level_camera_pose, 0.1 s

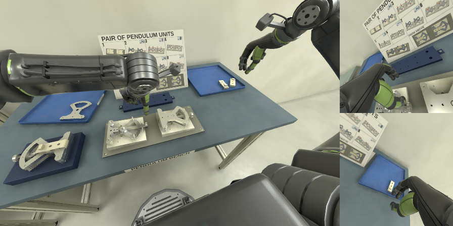R 316 223 456, 0 100 1, -8 -1 100, 15, tips 15 32 124, 24 62 125, 6 62 126, -10 40 66, -21 39 59. L -111 313 322, -3 100 1, 57 2 -82, 54, tips 15 -12 125, 24 -81 126, 6 -81 125, -10 -40 66, -21 -39 59. Base. Camera 406, 0 74 68, 100 0 0
R579556364500600501492499600015t500500500i500500500m500500500r500500500l500500500 L472578330497600501557502418054t500500500i500500500m500500500r500500500l500500500 B500500500

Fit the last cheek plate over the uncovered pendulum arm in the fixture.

Ri499500500 L459579332496600501569503428055l501500499
